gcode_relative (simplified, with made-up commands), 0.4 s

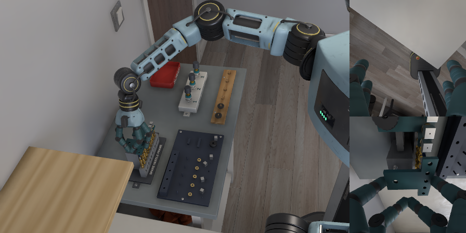R 587 -339 132, 21 31 -93, -82 57 1, 60, tips 19 -36 130, 19 40 131, -19 5 130, -19 -5 130. L 442 260 285, 0 0 -100, 0 -100 0, 112, tips 19 66 131, 19 -66 131, -19 -66 131, -19 66 131. Base. Camera 628 460 1072, -16 -66 -73, -93 35 -11

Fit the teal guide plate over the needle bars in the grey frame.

T1 G91 G1 X2.8 Y-2.1 Z-8.0 A0.2 B0.7 C0.2 S45.1
